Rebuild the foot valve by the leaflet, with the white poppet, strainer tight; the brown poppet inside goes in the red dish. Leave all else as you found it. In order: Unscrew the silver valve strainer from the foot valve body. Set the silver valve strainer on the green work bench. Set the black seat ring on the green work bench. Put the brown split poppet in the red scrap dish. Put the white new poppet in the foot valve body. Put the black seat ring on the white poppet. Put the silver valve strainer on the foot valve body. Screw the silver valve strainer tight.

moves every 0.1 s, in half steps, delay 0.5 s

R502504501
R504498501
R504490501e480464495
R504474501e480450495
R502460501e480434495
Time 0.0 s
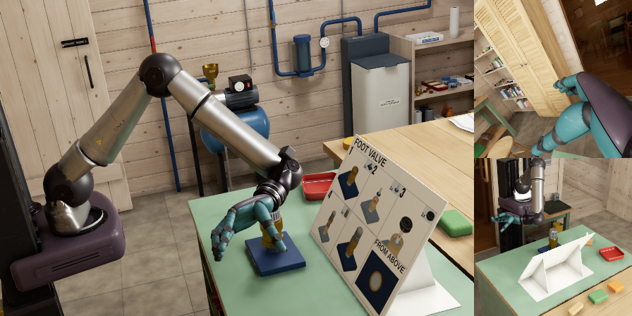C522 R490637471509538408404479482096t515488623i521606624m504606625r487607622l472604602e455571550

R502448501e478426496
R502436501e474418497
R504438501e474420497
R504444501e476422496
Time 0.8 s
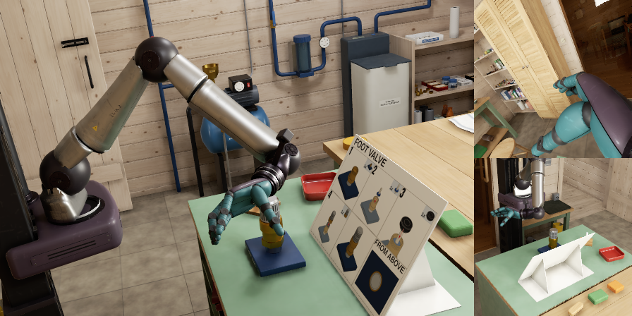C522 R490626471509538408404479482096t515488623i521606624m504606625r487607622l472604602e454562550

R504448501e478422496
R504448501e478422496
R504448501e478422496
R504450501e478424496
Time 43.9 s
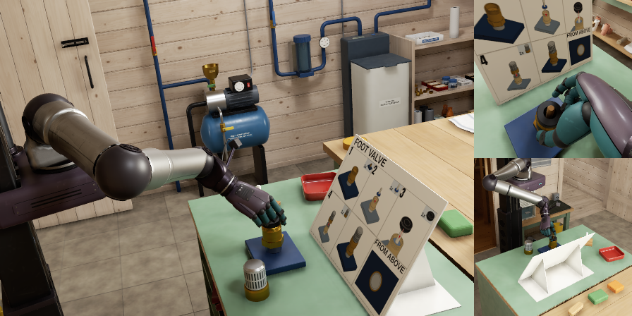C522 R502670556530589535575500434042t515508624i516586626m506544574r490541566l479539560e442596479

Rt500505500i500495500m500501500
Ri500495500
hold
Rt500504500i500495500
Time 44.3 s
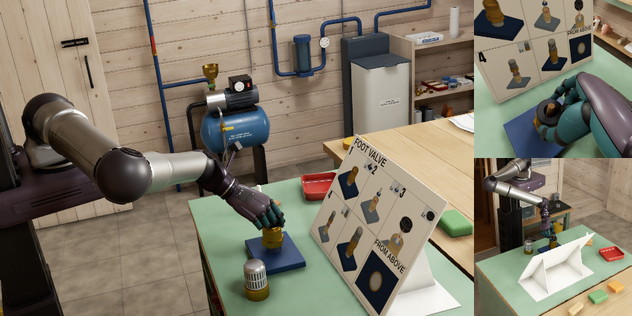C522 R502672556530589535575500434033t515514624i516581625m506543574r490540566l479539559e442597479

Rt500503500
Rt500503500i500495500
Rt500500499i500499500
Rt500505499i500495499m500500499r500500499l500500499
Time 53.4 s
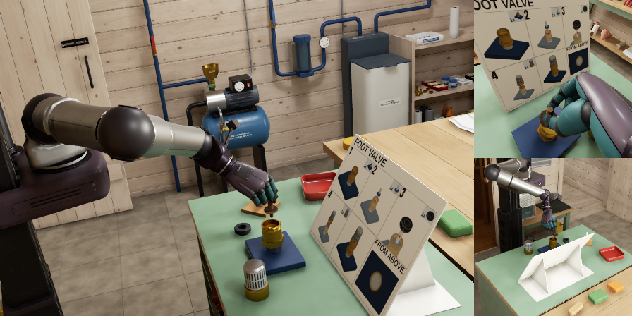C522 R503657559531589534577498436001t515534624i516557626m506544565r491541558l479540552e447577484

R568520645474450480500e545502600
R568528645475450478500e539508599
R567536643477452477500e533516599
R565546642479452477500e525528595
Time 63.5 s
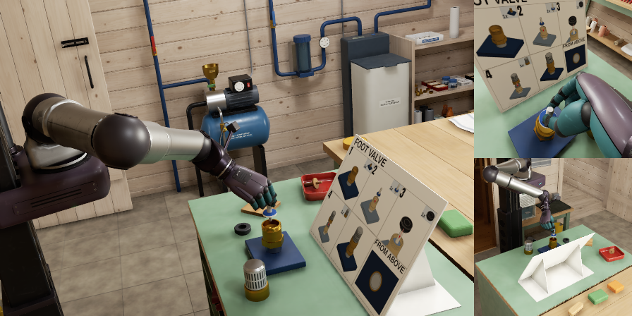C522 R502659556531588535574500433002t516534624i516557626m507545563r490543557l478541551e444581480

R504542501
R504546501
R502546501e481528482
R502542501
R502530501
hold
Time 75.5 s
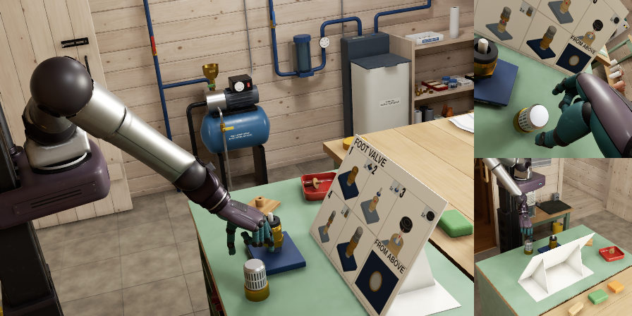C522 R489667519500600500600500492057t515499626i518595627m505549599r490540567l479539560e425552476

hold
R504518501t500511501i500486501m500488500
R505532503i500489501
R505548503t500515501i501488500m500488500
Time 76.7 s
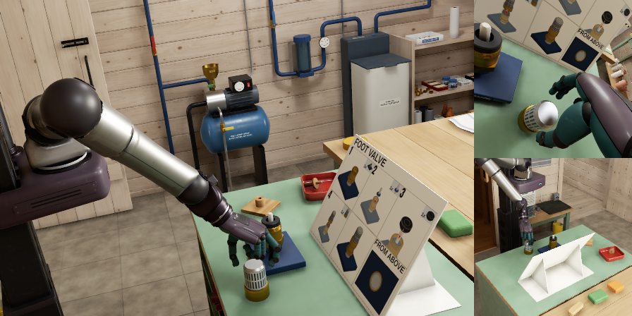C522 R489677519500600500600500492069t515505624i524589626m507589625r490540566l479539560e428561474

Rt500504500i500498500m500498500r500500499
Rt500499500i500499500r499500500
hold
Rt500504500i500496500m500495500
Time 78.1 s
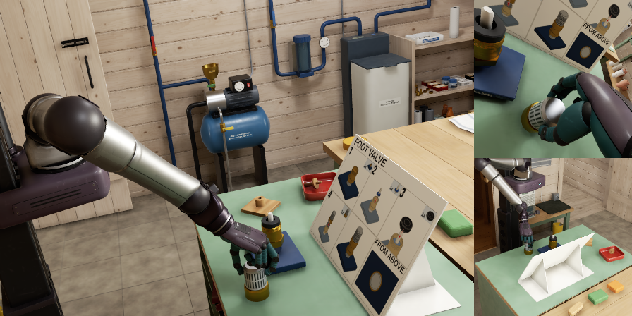C522 R489681519500600500600500492046t515515625i524576626m506576626r490540566l479539560e428568472

Rm499481493r500500497l501501497
R502494499t503540487i498478494m500479493r500500497l501501497
R502480499t503537489i498480495m500480494
R502460501498482501500t502531492i498484496m500483495r500500497l500500498
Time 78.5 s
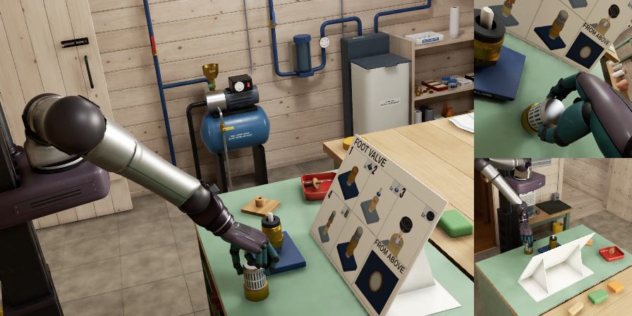C522 R489681519500600500600500492045t515514625i524574626m506575625r490540566l479539560e428568472

R505438503498454501500t503535490i497482496m499482494r500501497l500500498
R506422509500422500500t504539487i497480495m499480493l500500498
R506412513500396500500t504541486i497479494m499479492r500501498l500501498
R507410519500380500500r500501498
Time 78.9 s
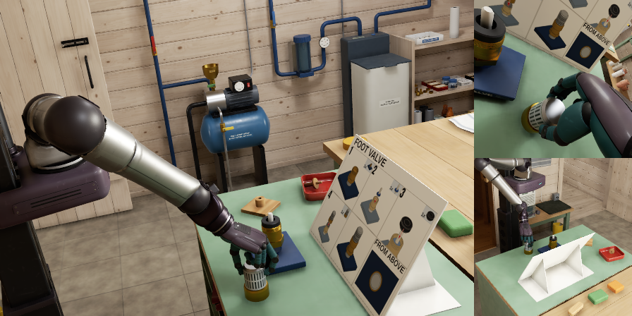C522 R489681519500600500600500492041t515517625i524573625m506574625r490540562l479540556e428568472

R506412523501374502500l500501499e467414538
R510418530501372502500r500501499l500501499e484442531
R512424538501370502500e500468525
R516432545501370502500
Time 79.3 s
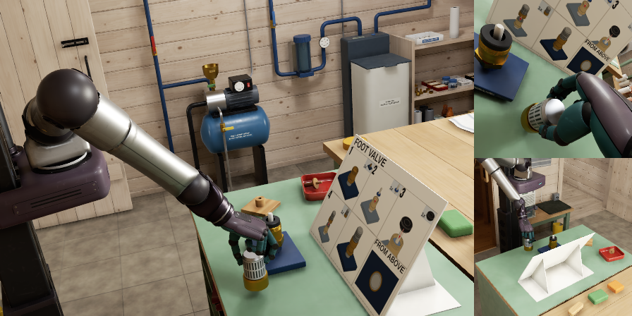C522 R490672519500600500599500514042t515517625i524573626m506574625r490541558l479540553e427554476

R520440553501370502500
R522452560499372502500
R527460569501372502500
R531474577501370502500
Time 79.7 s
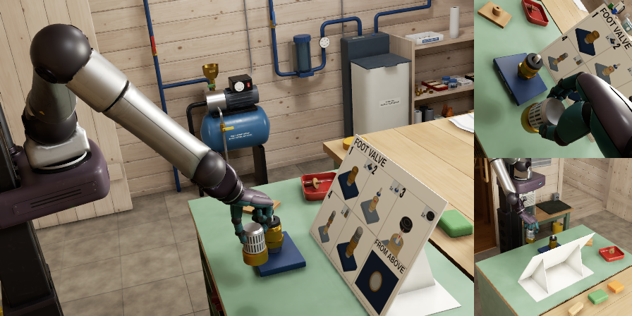C522 R491657523501600500566500575041t515517625i523573626m506574625r490542557l478541551e427539485

R533486584501370502500
R534500586501374502500
R534514588499382502500
R531524577498400501500
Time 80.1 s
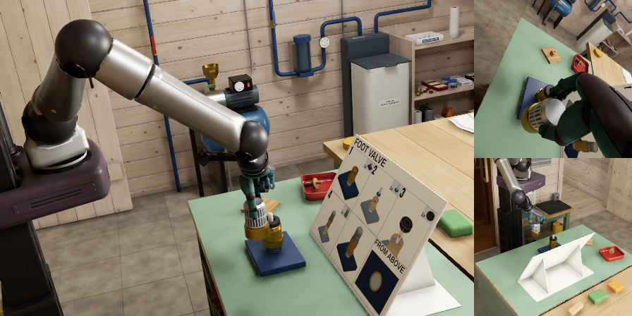C522 R493646531501600500496500600041t515517625i523573626m506574625r490542556l478542551e437541491

R525528562500422500500
R519524540500450500500
R512514522500474500500
hold
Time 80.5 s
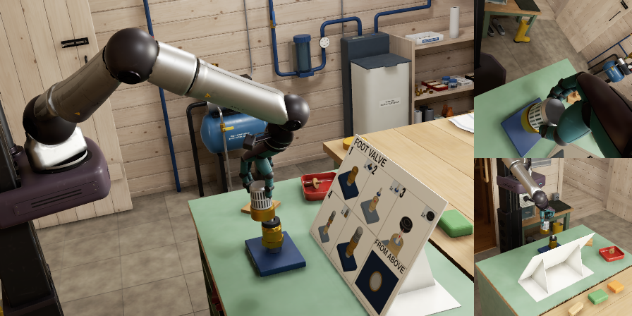C522 R498642544500600500428500570041t515517625i523573626m506574625r490542556l478542551e454549503

hold
hold
R507516502
R507532502
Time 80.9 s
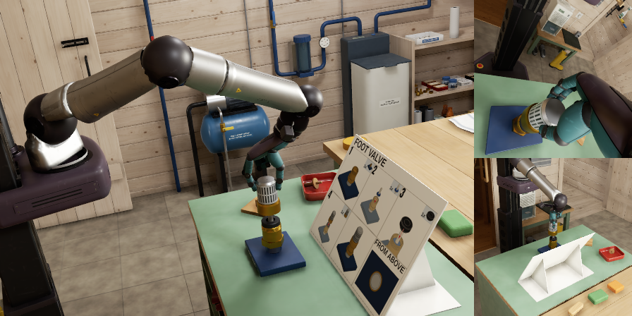C522 R501646555500600500404500526041t515517625i523573626m506574625r490542556l478542551e465557517

R507544502
R507546502
R505540503
R505532503
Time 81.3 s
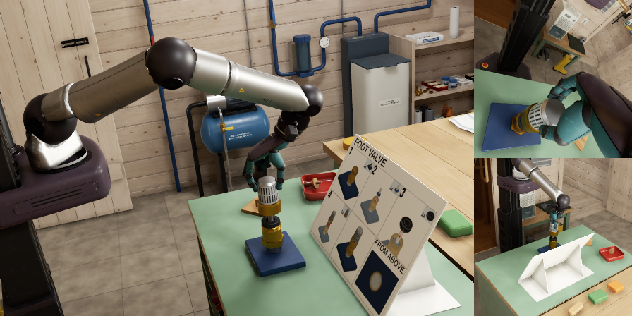C522 R502647556500600500402500522041t515517625i523573626m506574625r490542556l478542551e466558519

R505524503
R505520503
R505514503
hold
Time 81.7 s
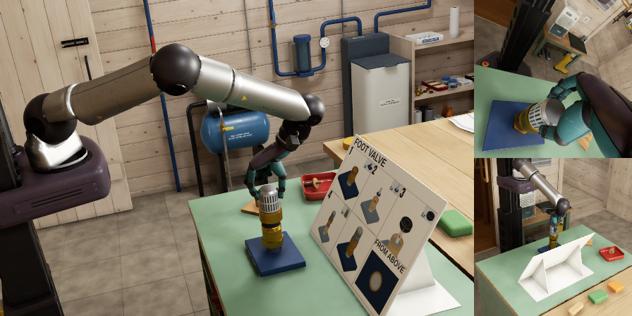C522 R502654556500600500403500522041t515517625i523573626m506574625r490542556l478542551e468561519

hold
R507504504500518500500
R507504502500542500500
R507504502500578500500
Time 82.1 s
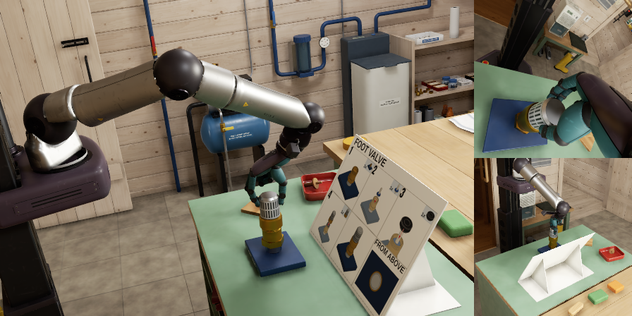C522 R502658556500600500403500522041t516517625i524573626m506574625r490542556l478542551e468564520

R507504502500608500500t502540486r500501499
R507504502502626499500
R507504502502634499500
R507504502502636499500
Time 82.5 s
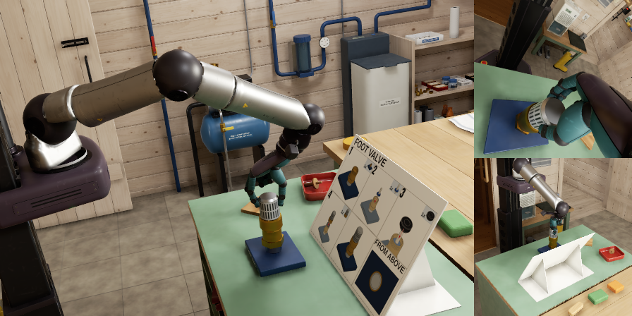C522 R501658556500600499404500527041t516517625i524573626m506574625r490542556l478542551e468564519

R507504502500638500500
R506504500500636500500
R506504500499636498500
R506504500499636498500
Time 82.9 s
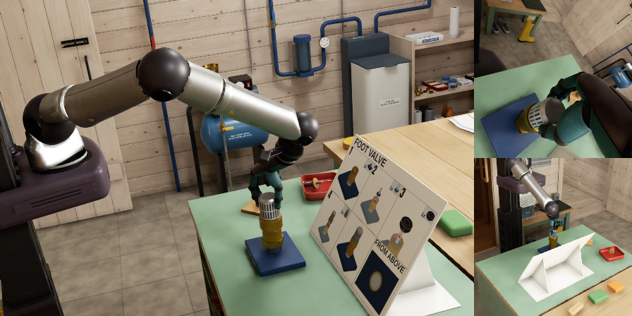C522 R501658556500600500437500577041t516517625i524573626m506574625r490543556l478542551e463561510

R504504501499636498500
R504504499499634498500
R504504499499634498500
R504504499499634498500e501450564
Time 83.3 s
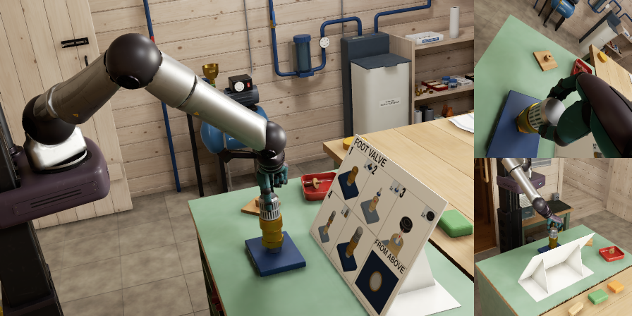C522 R502658557499600500512500599041t516516625i524572626m506573625r490543556l478542551e453550500

R504504499498636501500e512462575
R504504499498636501500
R502504499498634501500e524490574
R502504499498634501500
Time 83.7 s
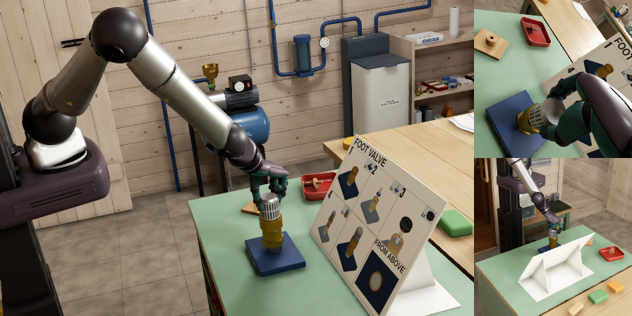C522 R502658557500600500579500561041t514516624i524572625m506574625r490543556l478542551e448539504

R502504499498634501500e530514558
R502504501499634502500
R501504502499634502500
R501504504499634502500
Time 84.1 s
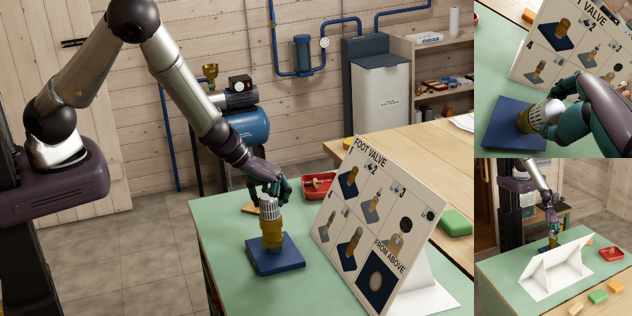C522 R502658556500600501599500485041t514517624i524572625m506574625r490543556l478542551e452534519

R501504504499634502500
R501504504499634502500e519538503
R501504504501634502500
R502504506501634502500
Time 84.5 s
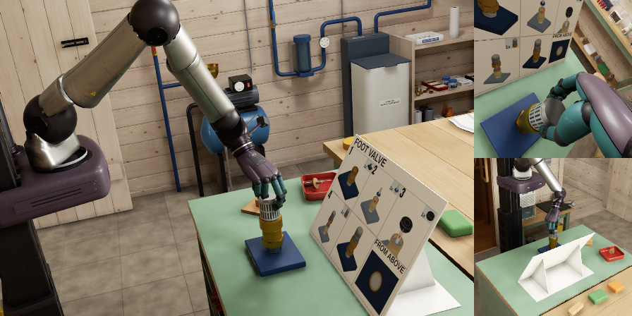C522 R502658556501600501559500419041t514516624i524572625m506574625r490543556l478542551e460538531

R503504505501634502500
R503504505501634502500
R503504505500634500500
R506504507500634500500e486510417
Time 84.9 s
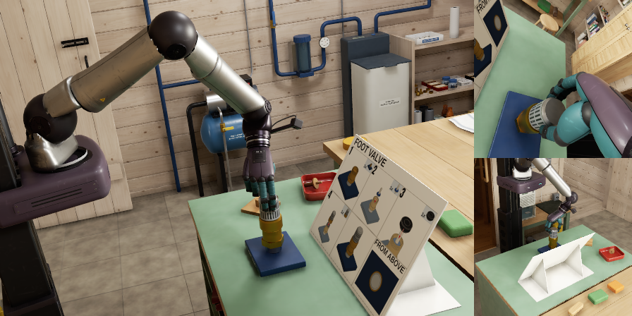C522 R502658556501600500482500402041t514517624i524572625m506574625r490543556l478542551e467548537

R506504507502634499500e473522377
R505504505502634499500e457538342
R507504504502628499500e442546329
R507502504502590499500
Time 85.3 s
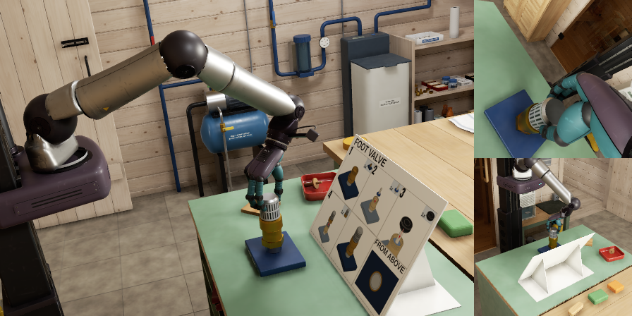C522 R502658556500600500417500444041t514517624i524572625m506574625r490543556l478542551e470558535

R507502504502548499500
hold
Re478484464
hold
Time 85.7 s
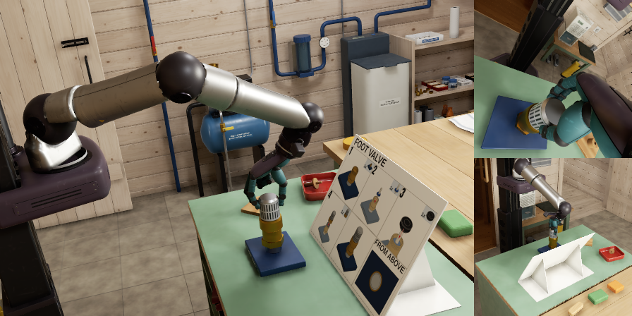C522 R501658556500600499402500520041t515517624i524572625m506574625r490543556l478542551e469566521

hold
hold
R503502503500500500500
hold
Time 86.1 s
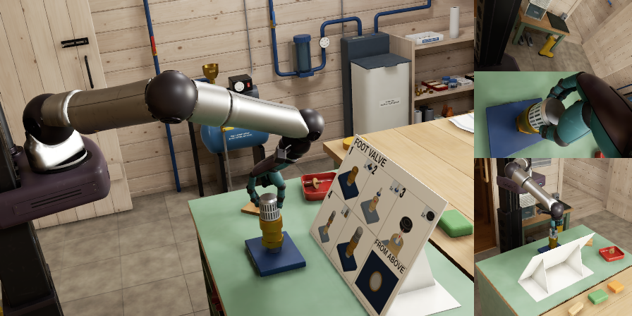C522 R501658556499600500412500548041t515517624i524572626m506574625r490543556l478542551e465572508

hold
hold
R503502503500500500500
hold
hold
